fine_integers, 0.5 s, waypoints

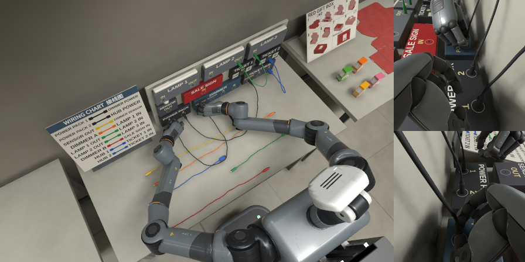R 736 -43 43, 80 6 -60, 11 97 23, 0, tips 17 34 107, 25 56 109, 6 44 70, -13 41 61. L 705 154 82, 77 -2 -63, -14 97 -21, 9, tips 17 -29 108, 26 -64 109, 6 -44 74, -13 -40 67. Base. Camera 128 351 1279, 37 -22 -90, -51 -86 0
73643,-4285,4297,2482,22086,2015,0,1675,3371,10660,2474,5590,10895,560,4381,6951,-1326,4071,6134,70528,15418,8247,-2697,22462,-1598,872,1732,-2890,10760,2552,-6421,10922,560,-4401,7442,-1311,-4027,6677,0,0,0

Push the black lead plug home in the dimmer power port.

73787,-4311,4269,2484,22090,2015,20,2076,5421,9561,2324,3585,9399,560,4486,6431,-1330,4174,5673,70557,15414,8220,-2698,22469,-1597,883,1721,-2883,10759,2587,-6407,10908,560,-4386,7428,-1314,-4043,6666,2,0,-4
